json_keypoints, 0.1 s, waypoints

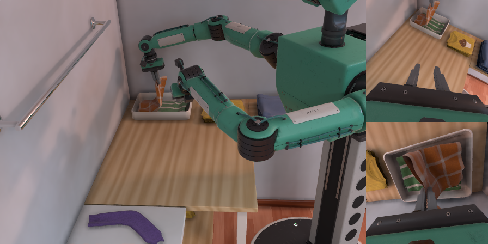R 357 -848 941, -14 11 -98, 82 -55 -18, 3. L 449 -331 1102, -14 -68 -72, -98 20 0, 33. Base. Camera 1001 908 1807, -35 -79 -51, -90 43 -6
{"right": {"points": [374.3, -860.8, 1058.8, 347.6, -841.7, 942.8, 366.7, -854.5, 938.6]}, "left": {"points": [465.2, -248.9, 1188.6, 422.6, -325.4, 1102.3, 474.9, -336.2, 1102.6]}, "base": [0.0, 0.0, 0.000]}

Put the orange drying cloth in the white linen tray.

{"right": {"points": [363.2, -854.8, 1037.0, 333.8, -834.4, 922.1, 350.3, -844.9, 917.7]}, "left": {"points": [464.4, -248.6, 1188.9, 422.3, -325.2, 1102.4, 474.6, -335.9, 1102.9]}, "base": [0.0, 0.0, -0.001]}
